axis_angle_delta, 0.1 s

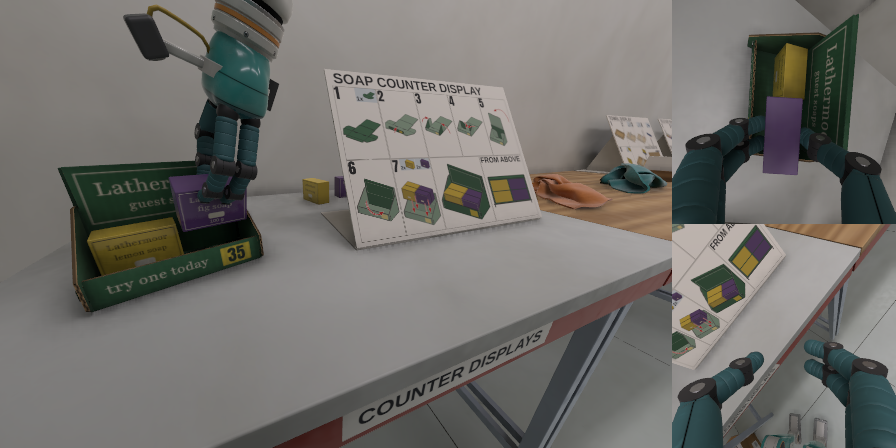R 480 -148 133, 55 33 -77, 11 -94 -33, 42, tips 0 -30 146, 12 29 147, -12 29 147. L 335 321 108, -17 41 -90, 28 89 35, 30, tips 0 22 145, 12 -24 147, -12 -25 146. Base. Head 32 21. Camera 182 49 155, 80 49 -35, 52 -85 0

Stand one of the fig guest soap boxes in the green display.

right position: 0.0 0.0 0.0; gripper: 4.2; thumb: 0.0 0.0 0.0; index: 0.0 0.0 0.0; middle: 0.0 0.0 0.0
left position: 0.1 0.6 -1.4; rotation: 0.07 -0.76 -0.65 0.1; gripper: 1.5; thumb: 0.0 -1.5 -0.5; index: 0.0 1.2 -0.3; middle: 0.0 1.1 -0.3
base: 0.0 0.0 0.0
